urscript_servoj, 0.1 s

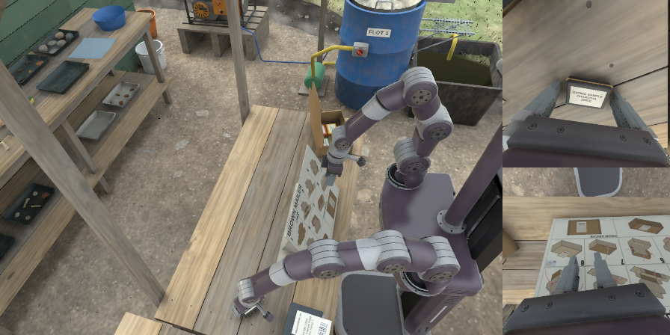R joints -3 -10 28 126 -1 30 3, 331 -173 213, 10 0 -99, -1 100 0, 30. L joints 11 63 18 54 12 41 -68, 601 260 16, 11 -12 -99, 75 67 0, 94. Torso joints 776. Base. Camera 437 681 1288, 14 -63 -76, -99 -12 -8
servoj([-0.0548, -0.1693, 0.4934, 2.1932, -0.0132, 0.5186, 0.0587]) # right
rq_move(173) # right
servoj([0.1856, 1.0964, 0.3085, 0.9398, 0.2157, 0.7187, -1.1852]) # left
rq_move(0) # left
set_torso([0.776])
set_base([0.000, 0.000, 0.0000])

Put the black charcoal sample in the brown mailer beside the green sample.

servoj([-0.0544, -0.1683, 0.4934, 2.1923, -0.0131, 0.5189, 0.0582]) # right
servoj([0.1866, 1.1033, 0.3037, 0.9328, 0.2153, 0.7258, -1.1849]) # left
rq_move(79) # left
set_base([0.000, 0.000, 0.0002])
